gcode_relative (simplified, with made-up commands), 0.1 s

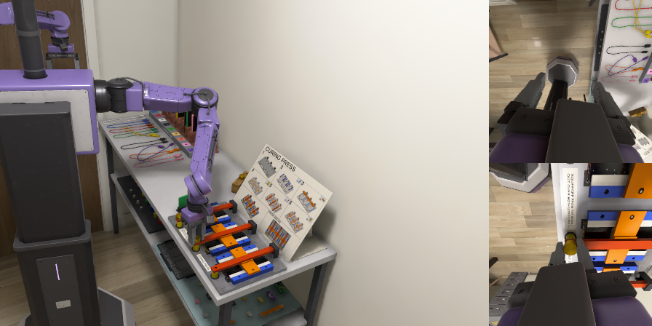R -273 -450 51, 0 0 -100, 39 -92 0, 26. L 515 -46 374, 0 0 -100, 0 -100 0, 94. Base. Camera -1299 -196 923, 82 -32 -48, -32 -94 9

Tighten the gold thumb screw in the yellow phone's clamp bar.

T1 G91 G1 X0.0 Y0.0 Z0.0 A0.0 B0.0 C0.0 S43.5
